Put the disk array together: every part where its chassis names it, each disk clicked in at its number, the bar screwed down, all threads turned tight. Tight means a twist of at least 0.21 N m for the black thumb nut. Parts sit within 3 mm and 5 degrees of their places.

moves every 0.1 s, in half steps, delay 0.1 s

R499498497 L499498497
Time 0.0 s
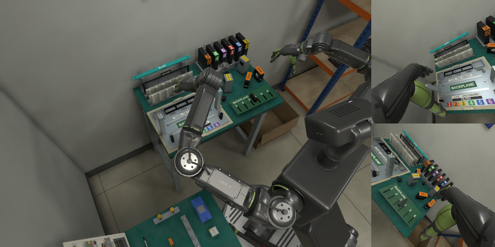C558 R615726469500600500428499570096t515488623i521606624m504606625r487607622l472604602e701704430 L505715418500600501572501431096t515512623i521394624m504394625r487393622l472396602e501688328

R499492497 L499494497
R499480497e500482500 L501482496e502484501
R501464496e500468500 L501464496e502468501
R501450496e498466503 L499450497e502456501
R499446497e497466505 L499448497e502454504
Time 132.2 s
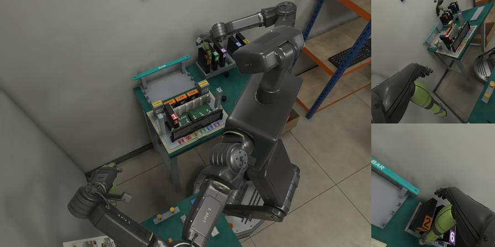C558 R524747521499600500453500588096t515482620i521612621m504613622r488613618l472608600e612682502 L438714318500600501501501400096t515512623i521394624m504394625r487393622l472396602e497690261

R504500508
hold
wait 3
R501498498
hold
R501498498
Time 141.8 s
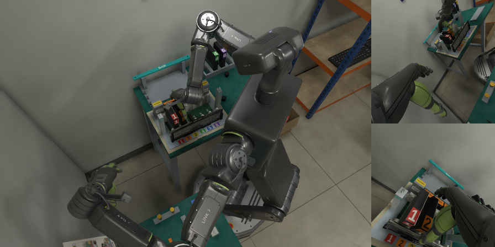C558 R490746426499600499454500589096t515482620i521612621m504613622r488613618l472609599e524666469 L438714318500600501501501400096t515512623i521394624m504394625r487393622l472396602e497691261

R503476499
hold
hold
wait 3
R504500501
hold
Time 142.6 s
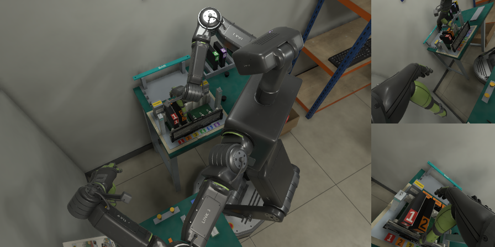C558 R490743426499600499453500589096t515482620i521612621m504613622r488613618l472610598e524664469 L438714318501600501501501400096t515512623i521394624m504394625r487393622l472396602e497691261

hold
R503498502
hold
B500500499
B497495489
B493488471
B489480454
B487477447
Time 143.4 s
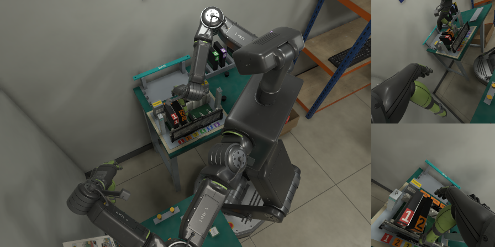C558 R495743431499600500458500591096t515482620i521612621m504613622r488613618l472610598e536664475 L438715327501600501495501400096t515512623i521394624m504394625r487393622l472396602e493691269

B487478449
B490483461
B495491480
hold
hold
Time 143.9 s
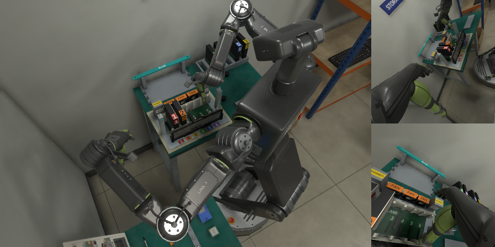C558 R515743447498600499471500596096t515482620i521612621m504613622r488613618l472610598e555664482 L444713352500600500482500402096t515512623i521394624m504394625r487393622l472396602e489691283

hold
hold
hold
hold
hold
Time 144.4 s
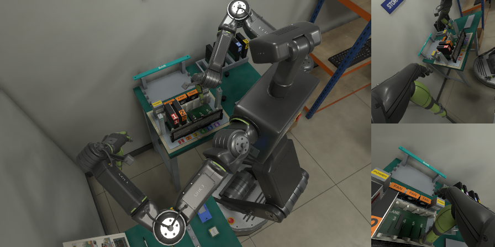C558 R513743446499600500471500596096t515482620i521612621m504613622r488613618l472610598e555664482 L442714350501600500482501402096t515512623i521394624m504394625r487393622l472396602e489691282

hold
hold
R514498519
R531498543500498500500
R548498569500496500500
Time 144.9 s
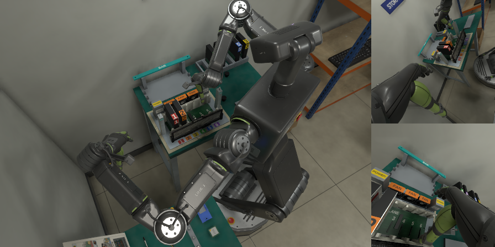C558 R514743448499600500471500596096t515482620i521612621m504613622r488613618l472610598e559664485 L442714350501600501482501402096t515512623i521394624m504394625r487393622l472396602e489691283

R558498585500496500500
R563498596500496500500
R565498600500496500500
R567500601500494500500
R569500602
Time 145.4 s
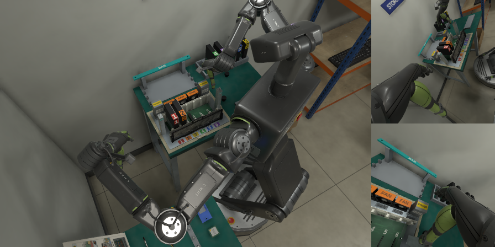C558 R530743472499600499467501594096t515482620i521612621m504613622r488613618l472610598e589663502 L442714350501600501482501402096t515512623i521394624m504394625r487393622l472396602e489691282

R568500604502496501500e650530529
R568498604502494501500e657550514
R570500603501494498500e655558499
R570502603501496498500e644564484
R568500604501496498500
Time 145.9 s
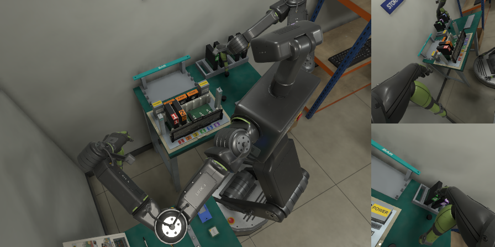C558 R546744497499600499462500593096t515482620i521612621m504613622r488613618l472610598e623672505 L442714350501600501482501402096t515512623i521394624m504394625r487393622l472396602e489691282

R569502605501496498500
R568502604502496501500
R567502601502494501500
R567502601500494500500
R567504601501496498500
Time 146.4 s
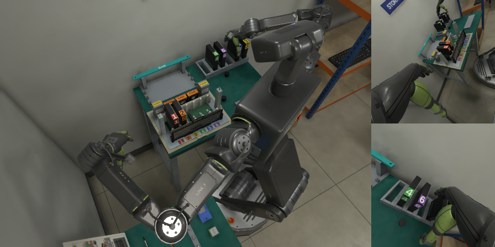C558 R565745527499600499457500590096t515482620i521612621m504613622r488613618l472610598e653685494 L442714350501600501482501402096t515512623i521394624m504394625r487393622l472396602e489690283

R563506596501496498500
R555508586502494501500
R543510565
R531510543
R515506520501500498500
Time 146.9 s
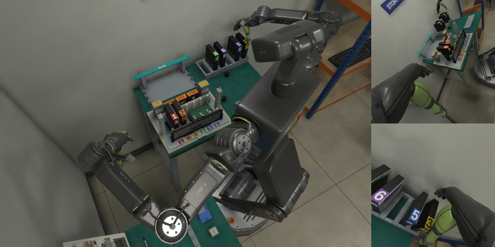C558 R580747550499600499454500589096t515482620i521612621m504613622r488613618l472610598e657687491 L442714350500600500482501402096t515512623i521394624m504394625r487393622l472396602e489690283

R506500506
hold
hold
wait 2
R499498497
R498498496
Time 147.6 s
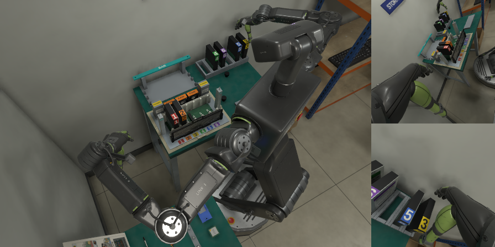C558 R581748551500600500454500589096t515482620i521612621m504613622r488613618l472610598e657687491 L442714350501600500482501402096t515512623i521394624m504394625r487393622l472396602e489690283

hold
hold
hold
R502514501
R503528502t500503502i500495503m500495503r500496503l500492505
R504534501
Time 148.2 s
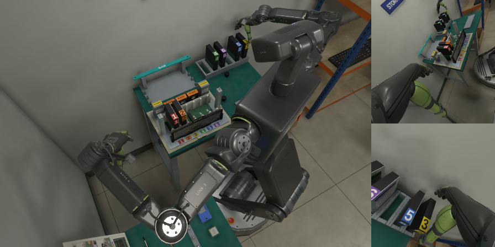C558 R581750551500600500454500589096t515482620i521612621m504612622r488613618l472610598e657687492 L442714350501600500482501402096t515512623i521394624m504394625r487393622l472396602e489690283

R503530499t500504503i500494503m500495503r500495503
R501518498t500504502i500494502m500495501r500494501
Rt500505502i500499500m500495500r500493501
Rt500506502m500495500r500495500
Rt500501500m500499500r500496500l500504497
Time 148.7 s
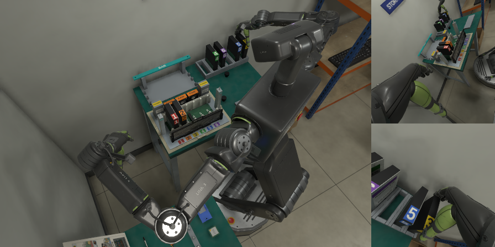C558 R581755551500600500454500589096t515487623i521606624m504605625r488604622l472602603e656687492 L442714350501600500482500402096t515512623i521394624m504394625r487393622l472396602e489690283

Rt500516504i500491503m500495501r500498500l500504498
Rt501532504i500482504m501489501
Rt502545502i500474505m501484501l501500500
Rl501497502
R501496498t501544501i499472505m500481501r500498500
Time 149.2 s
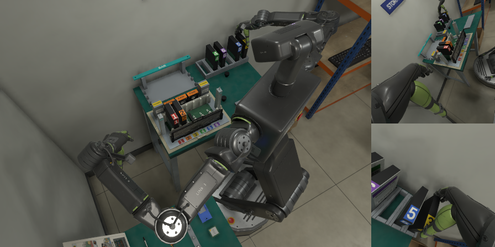C558 R581755551500600500454500589096t515492624i521606624m504606625r488600622l472606601e656687492 L442714350501600500482501402096t515512623i521394624m504394625r487393622l472396602e489690283

R502478501m500480501
R502456501t501543501l500499501
R499436502l500498501
R499428497
R499428497m500481500l500501500
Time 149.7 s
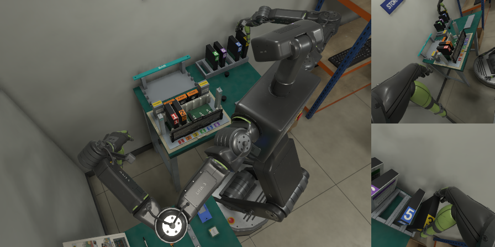C558 R581747552500600499454501589096t515492624i521606624m504605625r488599622l472602603e658687491 L442714351501600500482500402096t515512623i521394624m504394625r487393622l472396602e489690283

R499430497
R499434497
R499434497l500497501
R499428494
R493420488l499497502
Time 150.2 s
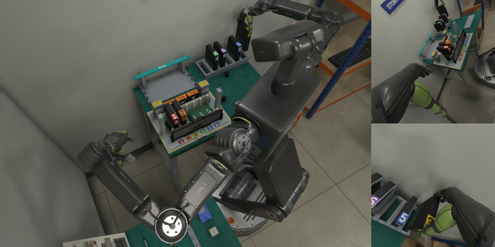C558 R581730551500600500454500589096t515492624i521606624m504605625r488599622l473599605e658686491 L442714350501600500482500402096t515512623i521394624m504394625r487393622l472396602e489690283

R479416467
R463416444
R447428421
R439444405
R432462396e465466520
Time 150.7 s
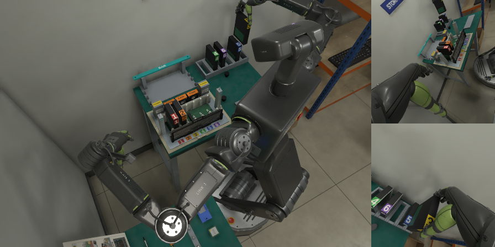C558 R572711538500600500454500589096t515492624i521606624m504605625r488599622l472598606e653682494 L442714350500600500482500402096t515512623i521394624m504394625r487393622l472396602e489690283

R429474394e458456522
R430484392499500502500
R430494392
R430500392
R430502392e411446522
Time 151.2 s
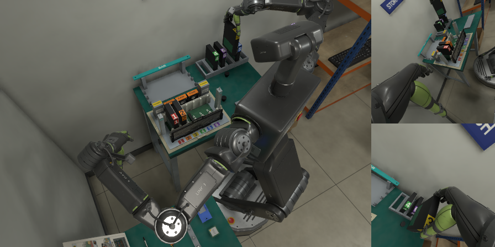C558 R555707513499600500454500589096t515492624i521606624m504605625r488599622l472598606e642673499 L442714350501600500482500402096t515512623i521394624m504394625r487393622l472396602e489691283

R430506392499498502500e396444514
R430508392t501543502l501499500e386444508
R432514394e375450500
R432516394e365456489
R431518395499500502500l500502499e361464476
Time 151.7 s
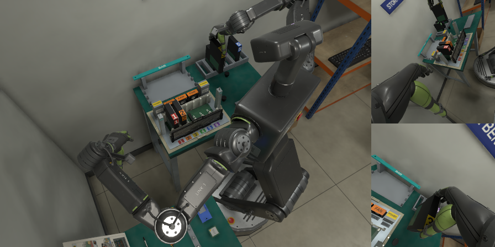C558 R533711481499600500453500589096t515491624i521606624m504604625r488599622l473596606e605656502 L442714350501600500482500402096t515512623i521394624m504394625r487393622l472396602e489691282

R432520396e360474464
R435522396e363484453
R434524397m501482501l499507497e367494444
R434528397e373504434
R436532399501500503500e383510426
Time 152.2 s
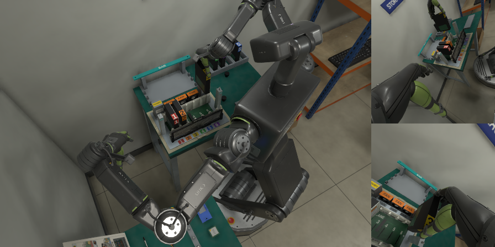C558 R516717456499600500454500589096t515491624i521605624m504604625r488599622l472600604e576652492 L442714350501600500482500402096t515512623i521394624m504394625r487393622l472396602e489691282

R441536405e397518423
R446536415499500502500t501543502l501499500e412524426
R462534438e439524447
R478528461e460522463
R492514483l500502499e481512482
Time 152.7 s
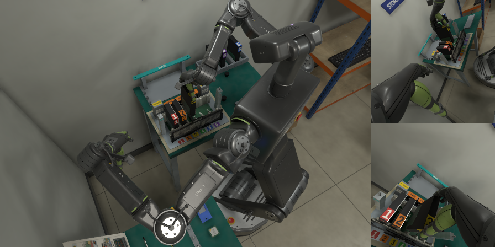C558 R500728433498600500454499589096t515491624i521605624m504604625r488599622l472603602e550658473 L442714350501600501482501402096t515512623i521394624m504394625r487393622l472396602e489691282

Re494502494
hold
hold
hold
hold
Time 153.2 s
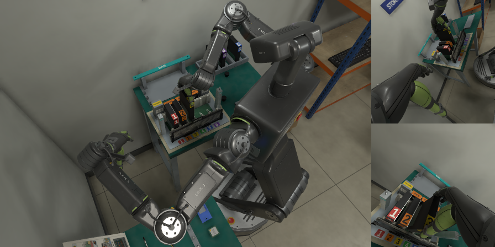C558 R499730431498600499454499589096t515491624i521605624m504604625r488599622l472605601e548659471 L442714350501600500482501402096t515512623i521394624m504394625r487393622l472396602e489691282

R503494502
R505494503
hold
hold
hold
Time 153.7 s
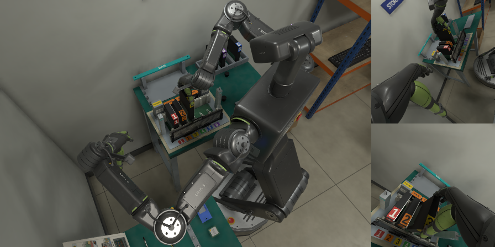C558 R499730431498600499454499589096t515491624i521605624m504604625r488599622l472605601e548659472 L442714350501600500482501402096t515512623i521394624m504394625r487393622l472396602e489691282

R503496499
R503498499
R503506499
R503514499
R506522499497502501500t502542502i499472505m500482501
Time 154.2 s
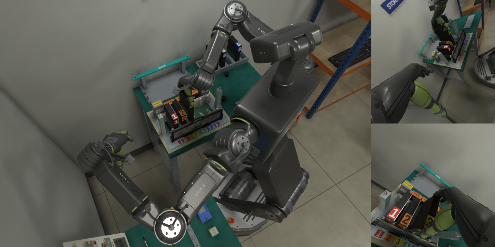C558 R499732431498600500454499589096t515491624i521605624m504604625r488599622l472605601e548660471 L442714350501600500482501402096t515512623i521394624m504394625r487393622l472396602e489691282

R504528498e489534502
R503536499500500500500e487552505
R503544499e487564508
R504546501e490566508
R503542499e492560504
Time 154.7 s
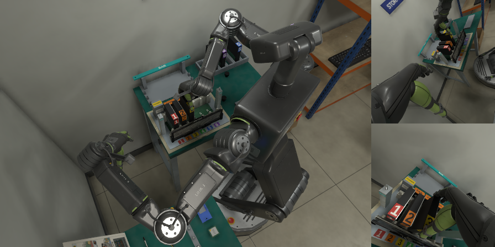C558 R499741431498600499454500589096t516491624i521606624m504604626r488599622l472605601e545671473 L442714350501600500482501402096t515512623i521394624m504394625r487393622l472396602e489691282

R503532499e494544501
R504522501e497524501
R504508501e498506499
Re498498496
hold
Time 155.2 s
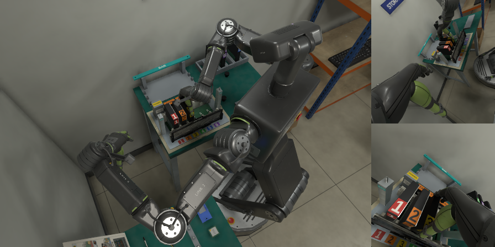C558 R499750431498600499454500589096t516491624i521606624m504604626r488599622l472605601e544680474 L442714350501600500482501402096t515512623i521394624m504394625r487393622l472396602e489691282

hold
R503504499t500542502
R503510499e499524502
R506516499
R504522501
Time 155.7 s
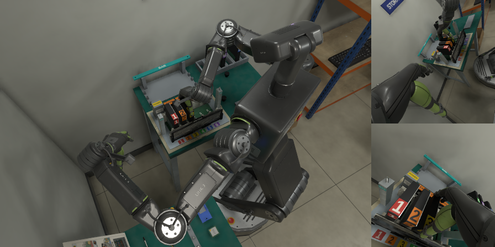C558 R499750431497600500454499589096t516490624i521606624m504604626r488599622l472605601e544682474 L442714350500600501482501402096t515512623i521394624m504394625r487393622l472396602e489690282

R504526501
R506528499t501548501i500475505m501485500e500534500
Re500536500
R504530501
hold
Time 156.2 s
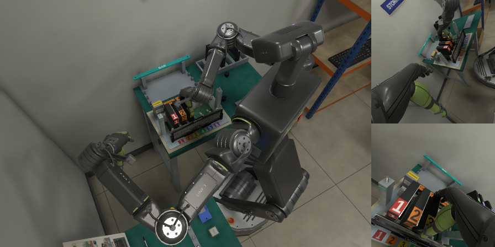C558 R499751431496600500455499589096t515491624i521607624m503604625r488599622l472605601e545686475 L443714350500600501482501402096t515512623i521394624m504394625r487393622l472396602e489690283

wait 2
R503516502
R503508502t501535503i500480505m501488501
R503506502t500511502i500494502m500496500
Rt500499500i500501500m500501500r500501500l500501499
Rt500497499i500503498m500503499r500504500l500503498
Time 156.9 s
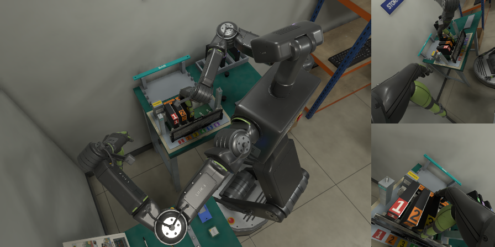C558 R499751431498600499454499589096t515490624i521607624m503605625r488599622l472605601e545685475 L442714350501600501482501402096t515512623i521394624m504394625r487393622l472396602e489690283

Rt500496499i500505497m500505499r500506500l500506496
Rt500492496i500508495m500508497r500513497l500506496
Rt500492495i500504497m500505497l500501499
Rt500496497i500499500m501502498
R503494499r500502499l500499501
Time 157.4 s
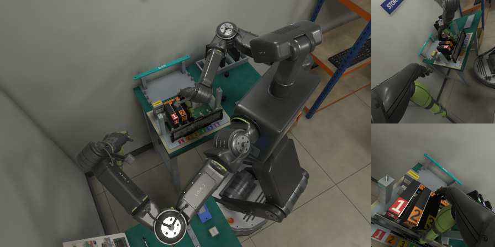C558 R499752431498600499454500589096t515480619i521614619m503613622r488612619l472610598e545686475 L442714350501600500482501402096t515512623i521394624m504394625r487393622l472396602e489690282

R503474499t500502501
R504454505
R512444525
R522444546e534444535
R532456577e558436554
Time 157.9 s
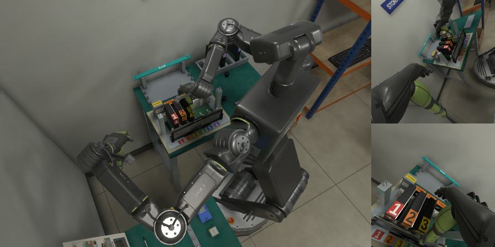C558 R500742434498600499454500589096t515482620i521612620m504612621r488613619l472610598e549677479 L442714350501600501482501402096t515512623i521394624m504394625r487393622l472396602e489691282

R540470602
R547484616
R549492617
R549502617501498498500
R547506616
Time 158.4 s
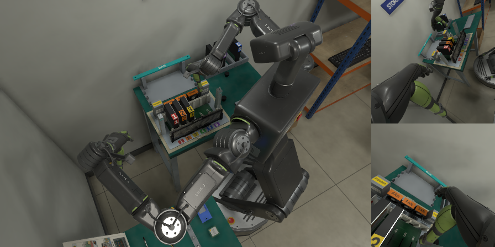C558 R510737459498600499454500589096t515482620i521612620m504612621r488613619l472610598e569671495 L442714350501600501482501402096t515512623i521394624m504394625r487393622l472396602e489691283

R547510616e612520545
R546512618
R546516618
R547518616503500499500
R547520616
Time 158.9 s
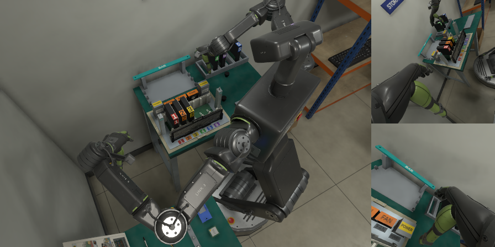C558 R523741494499600499453501588096t515482620i521612620m504612621r488613619l472610598e605676507 L442714350501600501482501402096t515512623i521394624m504394625r487393622l472396602e489691282

R545520615
R544520610500500500500
R542520598
R532516577e537506496
R523510555e519498496
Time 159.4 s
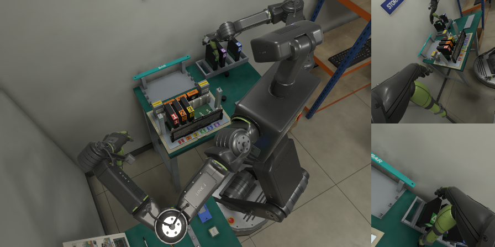C558 R534747522500600499453501588096t515482620i521612620m504612621r488613619l472610598e622680506 L442714350501600500482501402096t515512623i521394624m504394625r487393622l472396602e489691282

R513504528e508500498
hold
hold
R501498498
hold
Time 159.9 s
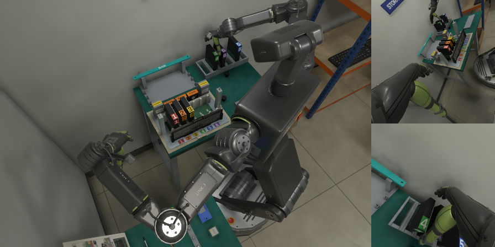C558 R536748527499600499453500588096t515482620i521612620m504612621r488613619l472610598e623680506 L442714350501600500482501402096t515512623i521394624m504394625r487393622l472396602e489691282

hold
R500512500
R500526500503500499500t500504502i501497502m500496502r500494503l500492505
R502532501t500504503m500496503
R504528501t501504503i500497503m500496503r500494502
R504516501t501504502i500496502m500496502r500494501l500499501
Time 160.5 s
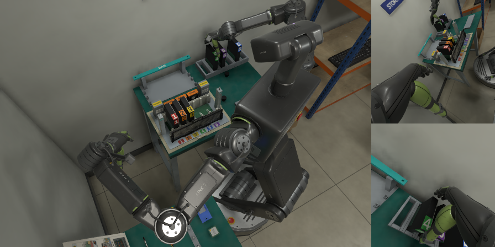C558 R536753528500600501453499588096t514485622i521609622m504609624r488608621l472603603e621683506 L442714350501600500482501402096t515512623i521394624m504394625r487393622l472396602e489691282

R503506499t500506502i500495502m500495501
Rt500505502i500495502m500495501r500495500
Rt499500500i500501500m500494500r500495500l500498501
Rt500508502i500497501m500497500r500499500
Rt501526505i499487503m500494501
Rt501543503i499478504m500489501
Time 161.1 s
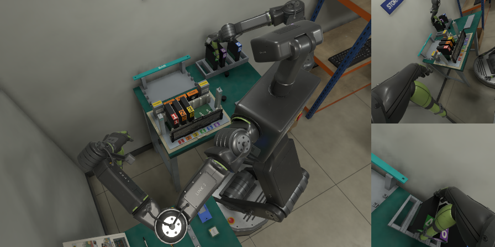C558 R536755528500600501453499588096t515490624i521606624m504605625r488601622l472601604e621683506 L442714350501600500482501402096t515512623i521394624m504394625r487393622l472396602e489691282

Rt502546501i499477504m500486501
R502496501t502546501i499474506m500483501r500498500l500498501
R502478501t502544501m500481501
R502458501t501543501i500472506
R502440501m500483501
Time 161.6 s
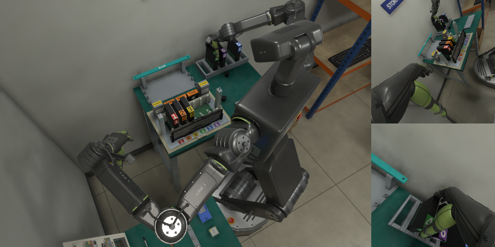C558 R536751528500600500453500588096t515492624i521607624m504604626r488599622l472599605e622682506 L442714350501600500482500402096t515512623i521394624m504394625r487393622l472396602e489691282

R502428497
R497422483
R491422467
R482426437t502547501i499475505m500485500e481466499
R474430410e466462501
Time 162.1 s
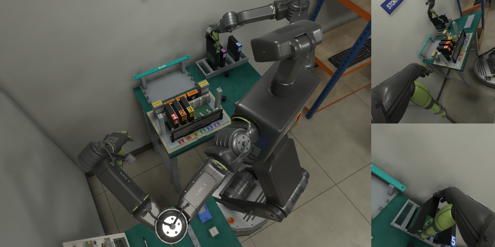C558 R534733521499600501453499588096t514491624i521605624m504604626r488599622l472599605e622676506 L442714350500600500482500402096t515512623i521394624m504394625r487393622l472396602e489691282

R469442392500500500500e448464501
R466454385e437466501
R466466383e425464497
R467472381499500502500e412468491
R468476379e405464484
